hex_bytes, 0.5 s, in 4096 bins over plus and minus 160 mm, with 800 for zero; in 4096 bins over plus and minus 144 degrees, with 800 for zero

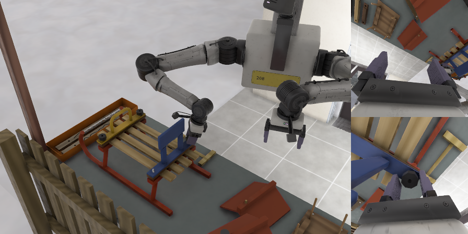R 50 1093 1243, -28 96 0, -2 0 100, 44. L 334 793 888, 0 100 0, -95 0 31, 94. Base. Camera 1298, -1 62 79, 100 2 0

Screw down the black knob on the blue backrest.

81B82C80F8DC800502875800800800800800800000800800800
